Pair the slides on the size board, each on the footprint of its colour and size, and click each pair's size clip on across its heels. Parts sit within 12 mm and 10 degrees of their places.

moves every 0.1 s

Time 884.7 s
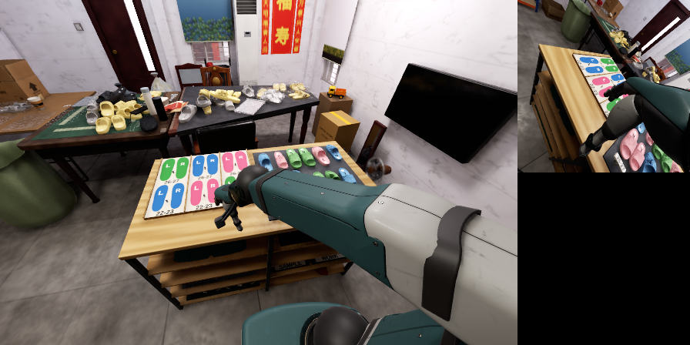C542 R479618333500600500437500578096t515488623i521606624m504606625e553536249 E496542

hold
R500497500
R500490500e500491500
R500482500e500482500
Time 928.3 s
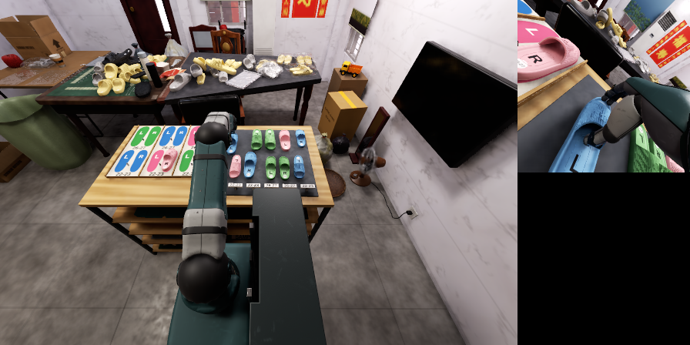C550 R461677465500600509496491600076t515501624i521592626m504593625e469587353 E410550

hold
hold
hold
R500501500t500512500i500489500m500488500
hold
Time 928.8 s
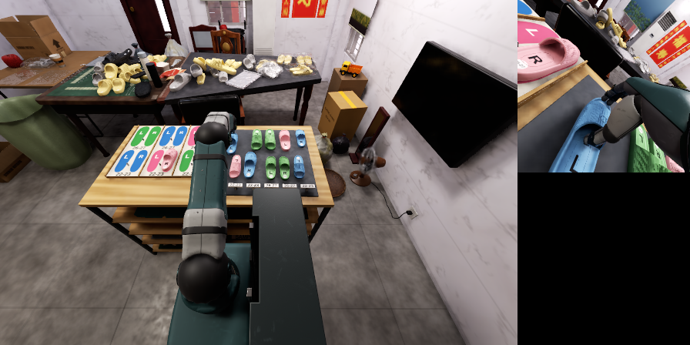C550 R461677465500600509496491600072t515503625i521590626m504590625e469587353 E410550

Rt500511500i500489500m500488500
Rt500510500i500489500m500488500
Rt500510500i500488500m500488500
Rt500509500i500494500m500495500
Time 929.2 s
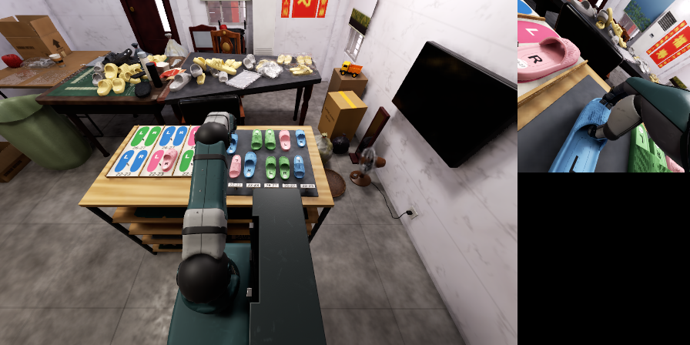C550 R461677465500600509496491600043t515517625i521575626m504575626e469588353 E410550

R500498499t500499499i500499499m500500499
R500493501t501504499i500496499m500499499
R499482507501500500500t501508498i500492498m500496498
R498471515502500500500t501511499
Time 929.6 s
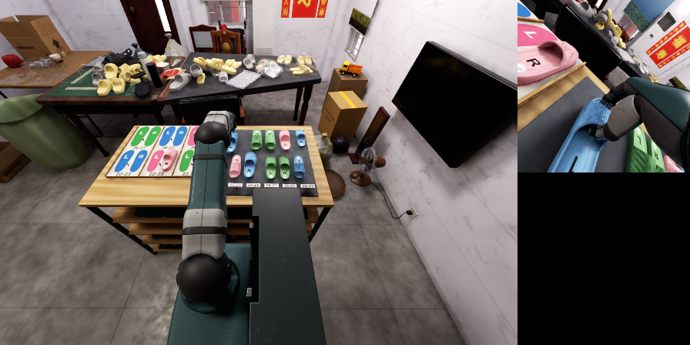C550 R461673466500600509496491600042t515518624i521574625m504575625e469587353 E410550

R496464527503501501500t500511499i500491499m500495499
R496464535504501502500m500495499
R496471532504501502500
R497479524504501501500t500508499m500494499
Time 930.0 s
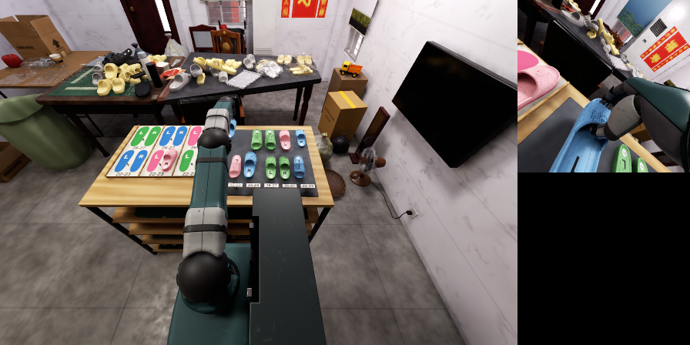C550 R459659479498599514498486599039t515520624i521574626m504574625e468597356 E410550

R498487513
hold
hold
hold
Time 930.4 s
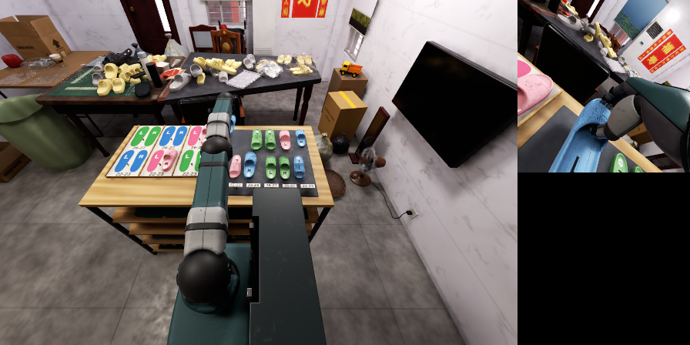C550 R458656482498599516498484599039t515520624i521574626m504574625e468604357 E410550

hold
B505500500
B514500500
B524500500
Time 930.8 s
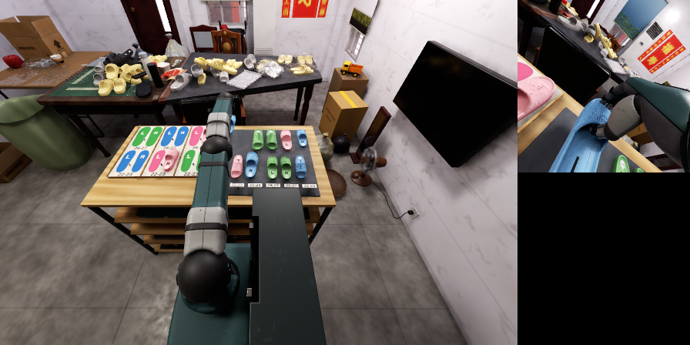C550 R458656482497599516498484599039t515520624i521574626m504574625e469604357 E410550

B533500500
B542500500
B550500500
B557500500
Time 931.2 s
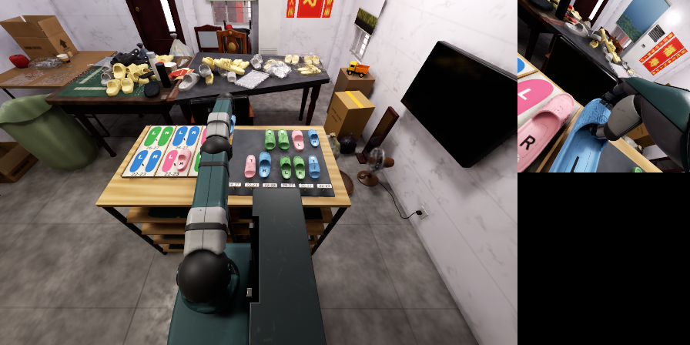C550 R458656482497599516498484599039t515520624i521574626m504574625e471604357 E410550

B562500500
B566500500
B568500501
B569500501
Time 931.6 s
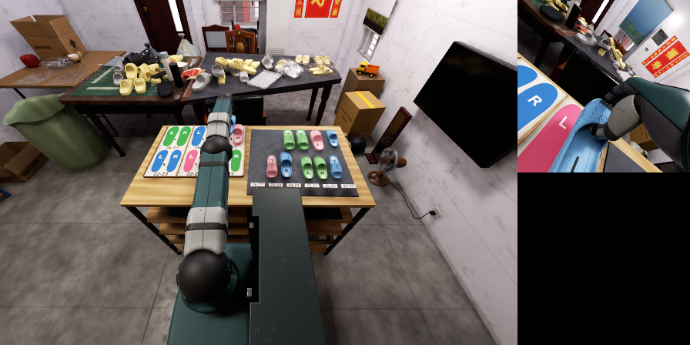C550 R458656482497599516498484599039t515520624i521574626m504574625e472604357 E410550

B569500501
B568500500
B564500500
B560500500
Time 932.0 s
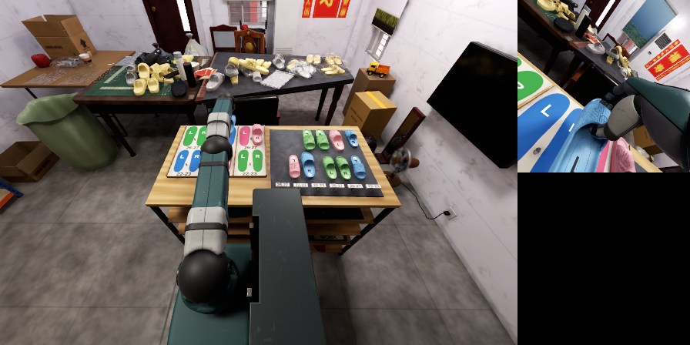C550 R459656482498599516498484599039t515520624i521574626m504574625e471604357 E410550

B553500500
B547500500
B539500501
B530500501
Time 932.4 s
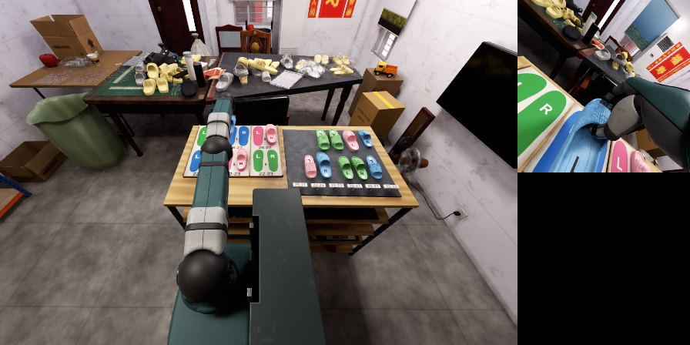C550 R459656482498599516498484599039t515520624i521574626m504574625e470604357 E410550

B520500500
B510500500
hold
hold
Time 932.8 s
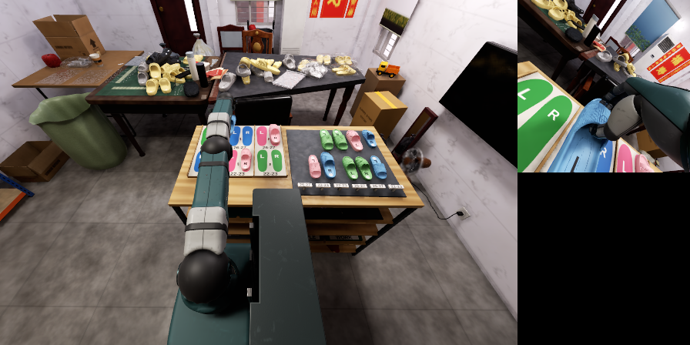C550 R458656482498599516498484599039t515520624i521574626m504574625e468604357 E410550

hold
R499500500500500500500
hold
hold
hold
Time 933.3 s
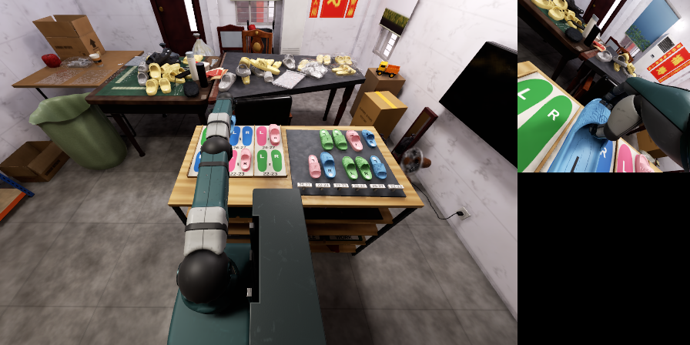C550 R458656482497599516498484599039t515520624i521574626m504574625e468604357 E410550

R502500500
R504500501501500500500
R506503502502500500500
R508506503502501500500
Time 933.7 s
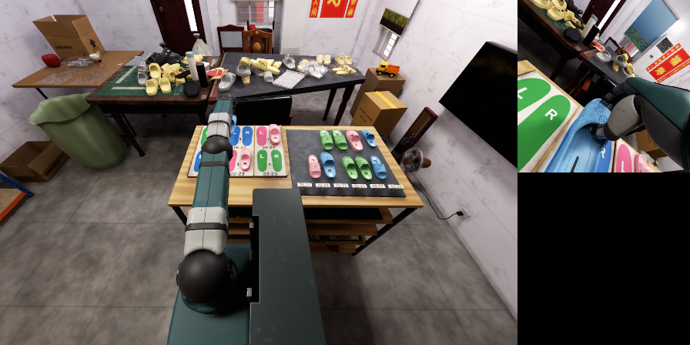C550 R460657483498598518498482598039t515520624i521574626m504574625e468604357 E410550

R508512502502501500500
R506517502t501508499i499491498
R504521501501500499500
R502524501
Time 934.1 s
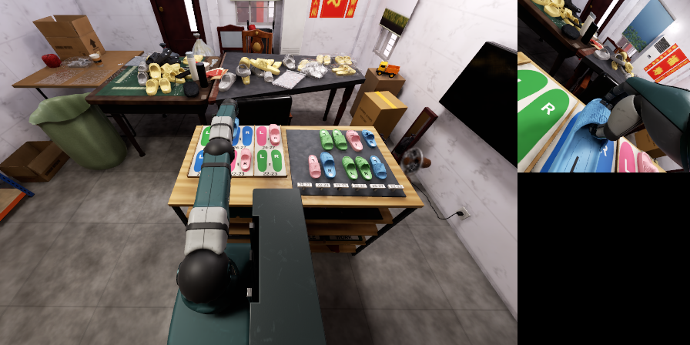C550 R462664484498598520499480598039t515520624i521573626m504573625e470607358 E410550

R501523500
R500520500
R500515499
R500510500
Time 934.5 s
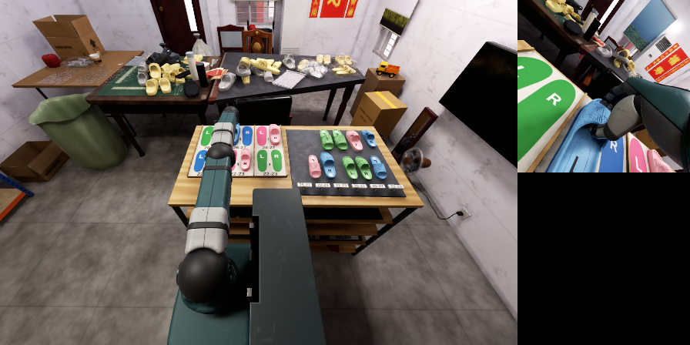C550 R463672484499598520499480598039t515520624i520573625m504573625e470612358 E410550

R500505500
hold
hold
Rt500506500i500494499m500496499
R500498500t500502500i500498500m500499500
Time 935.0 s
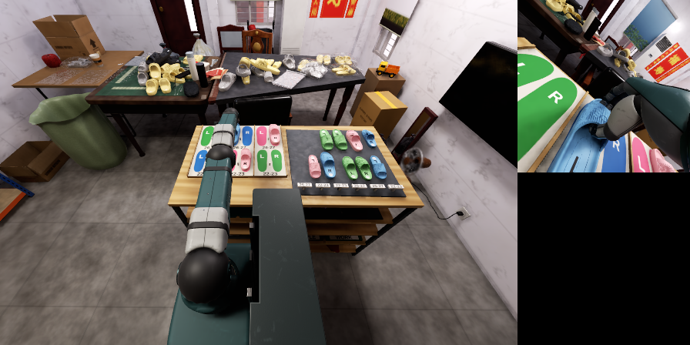C550 R463674484499598520499480598039t515519624i521573626m504573626e470614358 E410550

Rt500499500i500501500m500501500
Rt500497500i500503500m500503500
Rt500496500i500505500m500505500
R499498500t500482500i500518499m500519499
